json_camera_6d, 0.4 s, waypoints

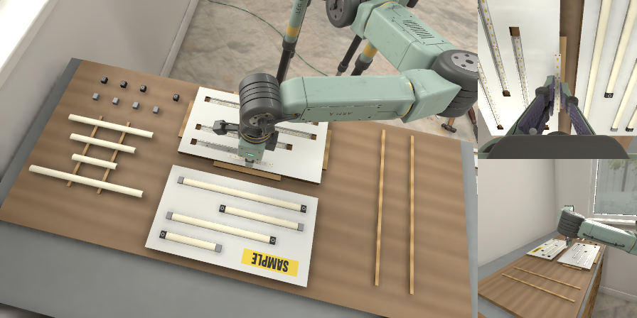R 28 -2 700, -3 38 93, -22 90 -37, 9. Base. Camera 737, 3 -37 -93
{"arm": {"position": [0.028, -0.002, 0.700], "rotation": [0.974, 0.217, -0.060, -0.224, 0.901, -0.372], "gripper": 0.009}, "base": [0.000, 0.000, 0.000]}

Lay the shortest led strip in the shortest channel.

{"arm": {"position": [-0.043, -0.041, 0.724], "rotation": [0.974, 0.221, -0.057, -0.226, 0.901, -0.371], "gripper": 0.007}, "base": [0.000, 0.000, 0.000]}
